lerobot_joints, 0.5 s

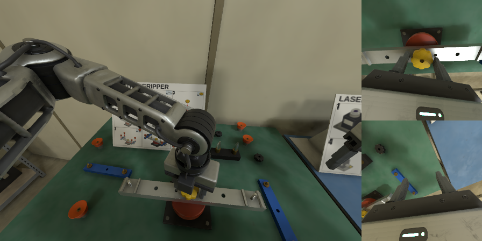R joints 79 90 -68 116 -85 101 -135, 331 -409 171, 0 0 -100, -31 -95 0, 70. L joints 104 13 -102 123 -83 75 -89, 275 -1 109, 0 0 -100, -28 -96 0, 60. Torso joints 417. Base. Head 5 38. Camera 126 8 454, 79 7 -61, 9 -100 0
{"right_j1.pos": 79.4, "right_j2.pos": 89.8, "right_j3.pos": -67.6, "right_j4.pos": 116.4, "right_j5.pos": -84.7, "right_j6.pos": 100.7, "right_j7.pos": -134.9, "right_grip.pos": 64, "left_j1.pos": 104.3, "left_j2.pos": 13.3, "left_j3.pos": -102.4, "left_j4.pos": 122.5, "left_j5.pos": -83.0, "left_j6.pos": 75.2, "left_j7.pos": -89.4, "left_grip.pos": 55, "t1.pos": 417.3, "forward.pos": 0.0, "left.pos": 0.0, "turn_left.pos": 0.0, "pan.pos": 5.4, "tilt.pos": 37.6}

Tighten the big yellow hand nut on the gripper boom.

{"right_j1.pos": 79.5, "right_j2.pos": 89.8, "right_j3.pos": -67.6, "right_j4.pos": 116.3, "right_j5.pos": -84.6, "right_j6.pos": 100.8, "right_j7.pos": -134.9, "right_grip.pos": 64, "left_j1.pos": 107.2, "left_j2.pos": 12.7, "left_j3.pos": -104.7, "left_j4.pos": 122.5, "left_j5.pos": -81.2, "left_j6.pos": 72.2, "left_j7.pos": -27.7, "left_grip.pos": 55, "t1.pos": 416.8, "forward.pos": -0.1, "left.pos": 0.0, "turn_left.pos": 0.0, "pan.pos": 5.4, "tilt.pos": 37.6}
